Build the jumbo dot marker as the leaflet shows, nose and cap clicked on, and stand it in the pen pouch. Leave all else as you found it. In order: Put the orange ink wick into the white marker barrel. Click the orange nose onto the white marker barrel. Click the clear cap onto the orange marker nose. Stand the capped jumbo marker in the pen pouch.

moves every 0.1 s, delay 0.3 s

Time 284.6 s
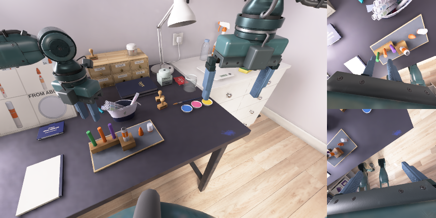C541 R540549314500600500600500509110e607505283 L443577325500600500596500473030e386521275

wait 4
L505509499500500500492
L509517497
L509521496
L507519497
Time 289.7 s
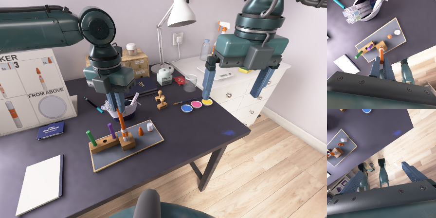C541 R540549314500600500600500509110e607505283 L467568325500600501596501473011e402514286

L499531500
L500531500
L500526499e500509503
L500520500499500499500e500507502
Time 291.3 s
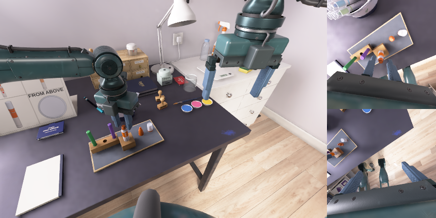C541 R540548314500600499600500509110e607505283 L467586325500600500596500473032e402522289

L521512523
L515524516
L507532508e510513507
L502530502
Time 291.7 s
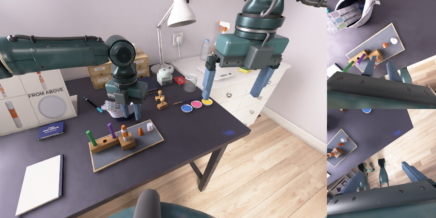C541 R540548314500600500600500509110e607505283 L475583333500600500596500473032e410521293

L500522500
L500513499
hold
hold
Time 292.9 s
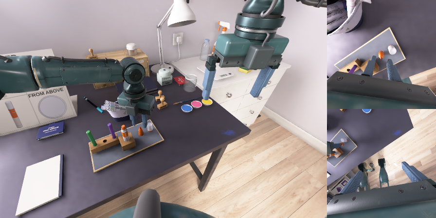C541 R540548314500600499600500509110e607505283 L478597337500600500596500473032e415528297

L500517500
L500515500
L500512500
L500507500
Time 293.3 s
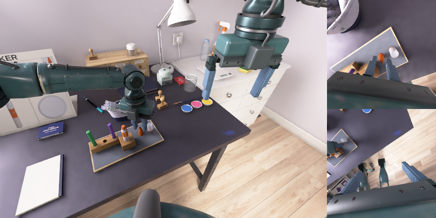C541 R540548314500600499600500509110e607505283 L478603337500600500596500473028e415531297

hold
hold
L500500500500500500479
hold
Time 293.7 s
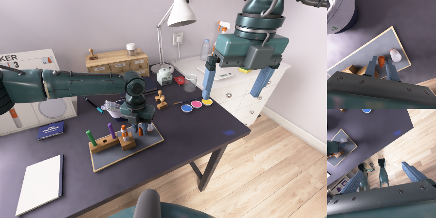C541 R540548314500600500600500509110e607505283 L477607337500600500596500473028e416534298

hold
hold
hold
hold
hold
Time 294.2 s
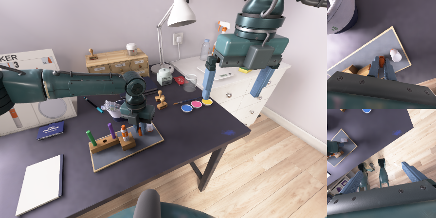C541 R540548314500600500600500509110e607505283 L477607337500600500596500473016e416534298

hold
L500487500e500490499
L500472500
L500459500
L500453500
L498453499
L495459495e495478493
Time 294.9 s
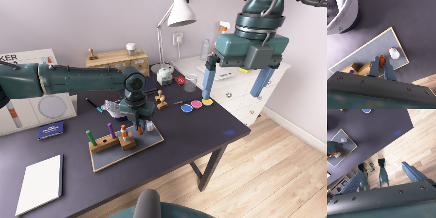C541 R540548314500600499600500509110e607505283 L478603337500600500596500473016e415530297

L488471486
L480482479
L478493477
L480500479
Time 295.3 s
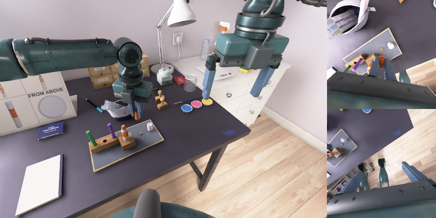C541 R540548314500600499600500509110e607505283 L477582336500600500596500473016e414522295

L487507486
L493511493
L498514497
L500513499
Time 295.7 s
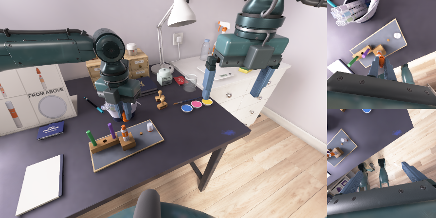C541 R540548314500600499600500509110e607505283 L468578327500600501596500473016e403519288

L500508500
L500503500
hold
hold
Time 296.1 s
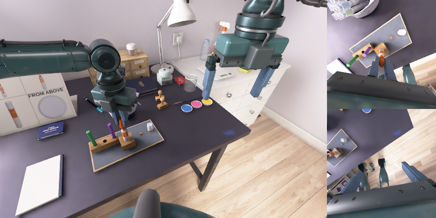C541 R540548314500600499600500509110e607505283 L466582325500600500596500473016e401521288

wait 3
L500501500499500499500
L500501500499500498500
L500502501
L500503501
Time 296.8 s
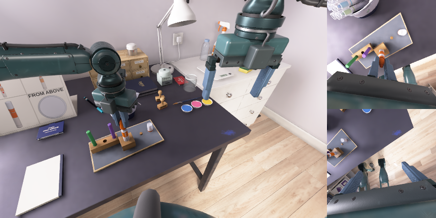C541 R540548314500600500600500509110e607505283 L467584325500600500596500473016e401522288

L500504500
L500504500
L500503500
L500502500499500500500
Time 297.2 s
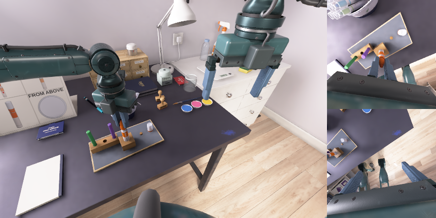C541 R540548314500600500600500509110e607505283 L466585325502600499596498473016e401523288

hold
L500501500
hold
hold
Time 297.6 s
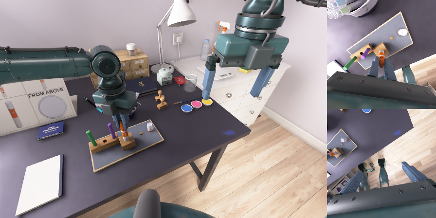C541 R540548314500600500600500509110e607505283 L466586325502600499596498473016e401523288

L500502500501500501500e501497500
L500505500502500502500e502495500
L500507500e502499501
L500508499
L500511499
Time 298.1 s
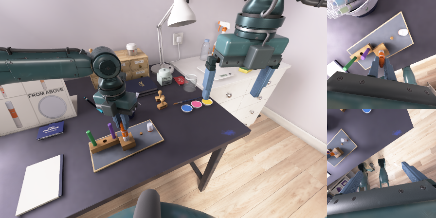C541 R540548314500600500600500509110e607505283 L466587325501600499596499473016e401523288

L499513499
L499514499
hold
L499514500
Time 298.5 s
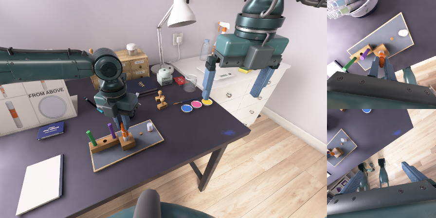C541 R540548314500600500600500509110e607505284 L467587325500600501596500473016e401522289

hold
hold
L499507499
L499501499
L499497499
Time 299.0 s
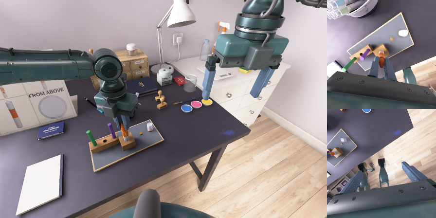C541 R540548314500600500600500509110e607505284 L467587326500600501596500473016e401523289

L499494499
L500494500
L500496500
hold
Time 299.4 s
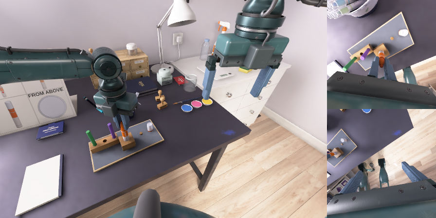C541 R540548314500600499600500509110e607505283 L467586325500600500596500473016e401522288

hold
hold
L500503500
L500505500
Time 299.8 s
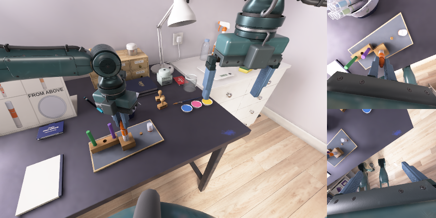C541 R540548314500600500600500509110e607505283 L467585325500600500596500473016e401522288

L500506500
L500505500500500500519
hold
hold
hold
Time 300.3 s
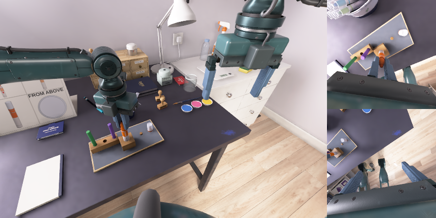C541 R540548314500600500600500509110e607505283 L467587325500600500596500473016e401523288

hold
hold
hold
L500487500
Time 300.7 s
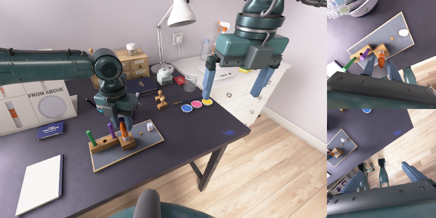C541 R540548314500600499600500509110e607505283 L467587325500600500596500473035e401523288

L501474501
L506471506
L514477512e517487506
L525487520
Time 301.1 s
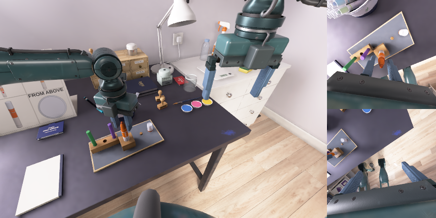C541 R540548314500600499600500509110e607505283 L467586325500600500596500473035e401522288

L532497527
L535510529
L532521527
L523534519
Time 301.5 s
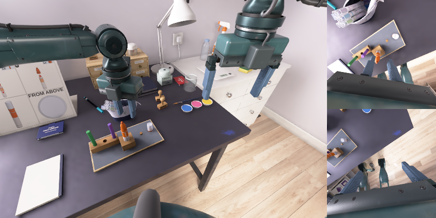C541 R540548314500600500600500509110e607505283 L472575330500600500596500473035e408517291

L512543510e514519508
L503541504
L500530501
L500516500
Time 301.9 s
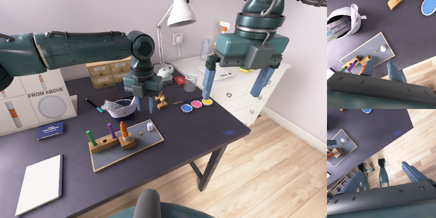C541 R540548314500600500600500509110e607505283 L485583340500600500596500473035e423523298

hold
hold
hold
hold
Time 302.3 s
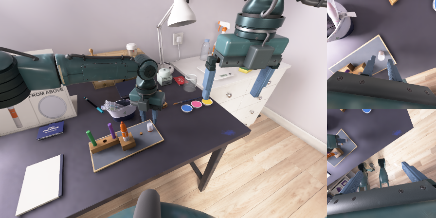C541 R540548314500600500600500509110e607505283 L486597341500600500596500473035e425529300

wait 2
L500509500500500500496
L500518500
L500520500
L500515500
L500509500
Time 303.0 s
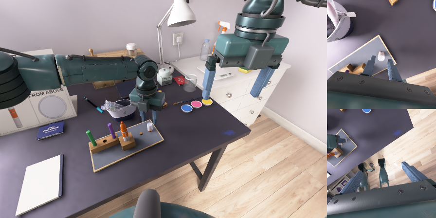C541 R540548314500600500600500509110e607505283 L486598342500600500596500473035e425530300

hold
hold
L500499499500500500479
hold
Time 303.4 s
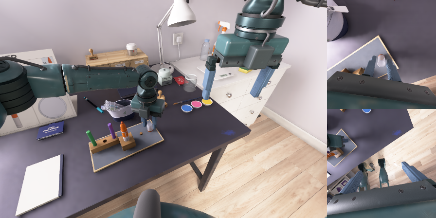C541 R540548314500600500600500509110e607505283 L486604342500600500596500473031e425534300

L500500500
hold
hold
hold
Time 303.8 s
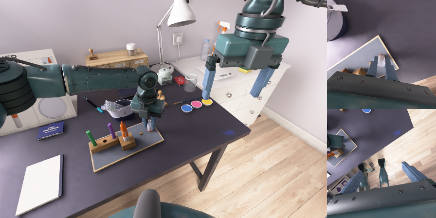C541 R540548314500600500600500509110e607505283 L486604341500600500596500473020e425534300

L500488500
L500475500e499484498
L500462500
L499454500
L499451500
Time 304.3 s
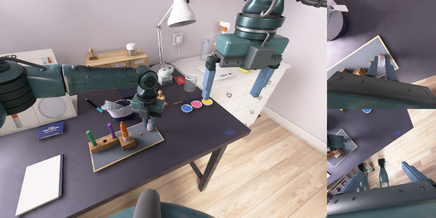C541 R540548314500600499600500509110e607505283 L486603341500600500596500473020e425533300

L497452498
L489458491e489477491
L480466483e478479487
L472479476e467486484
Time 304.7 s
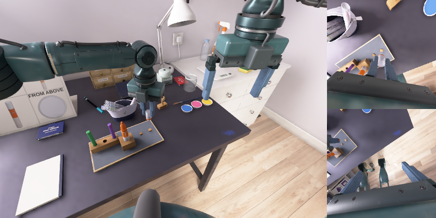C541 R540548314500600500600500509110e607505283 L486585341500600500596500473020e424524299

L468491472e462493482
L469498474
L475502478
L484506486
